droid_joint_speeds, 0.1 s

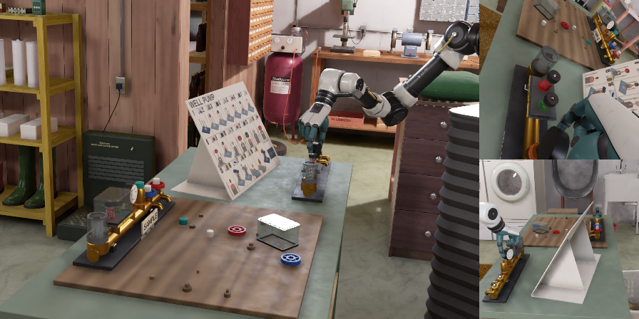R joints 12 36 107 38 -81 0, 466 -405 992, -3 -1 -100, 98 18 -3, 25, tips 14 20 124, 15 76 125, 7 43 68, -10 40 61, -21 40 55. Torso joints 446. Base. Camera 1891 808 1482, -65 -71 -28, -75 66 4

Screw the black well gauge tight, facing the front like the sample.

[0.15, -0.83, -0.08, -1.86, -0.44, 1.33, 0.90, 0.000, 0.000, 0.000, 0.000, 0.000, 0.000, 0.000, 0.000, -0.015, 0.001, 0.004, -0.015, 0.000, 0.000, 0.000, 0.000, 0.000, 0.000, 0.00]
